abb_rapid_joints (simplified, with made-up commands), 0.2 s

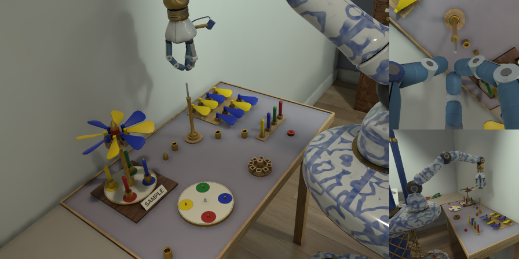R joints -14 47 -12 57 9 77 -114, 644 84 276, -1 0 -100, -46 89 0, 7, tips 0 -16 143, 8 4 143, -8 4 143. Torso joints 561. Base. Camera -123 721 761, 62 -52 -59, -69 -71 -10
MoveAbsJ [-14.0,46.8,-11.9,57.0,8.6,77.3,-113.6], v10, fine, tool0;
g_MoveTo 7.4;
Set_thumb [0.0,-16.3,143.4];
Set_index [8.4,4.3,142.7];
Set_middle [-8.4,4.3,142.7];
Set_torso [560.9];
Set_base [0.0,0.0,0.0];

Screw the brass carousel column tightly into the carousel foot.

MoveAbsJ [-14.4,47.0,-12.6,57.2,9.1,77.0,-113.8], v20, fine, tool0;
g_MoveTo 22.8;
Set_thumb [0.0,-21.5,146.6];
Set_index [17.5,10.0,146.8];
Set_middle [-17.5,10.0,146.8];
